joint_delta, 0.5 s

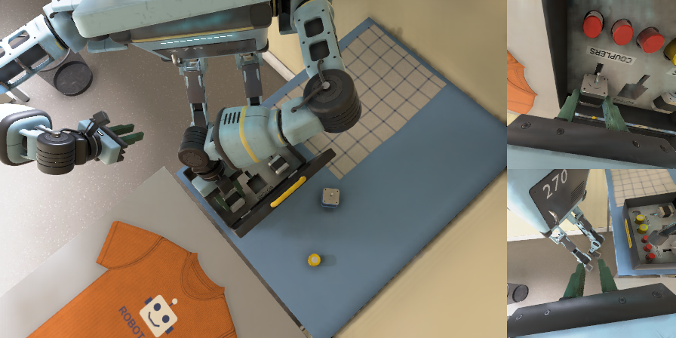R joints 116 63 -82 121 -46 85 -77, 332 -189 985, -49 49 -72, 70 71 1, 25. L joints 130 8 -110 103 -104 87 -48, 496 35 873, 37 26 -89, -59 81 0, 42. Torso joints 380. Base. Camera 751 135 1829, -33 -4 -94, 8 99 -7

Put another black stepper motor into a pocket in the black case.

L482495487494482490508490 B500500500
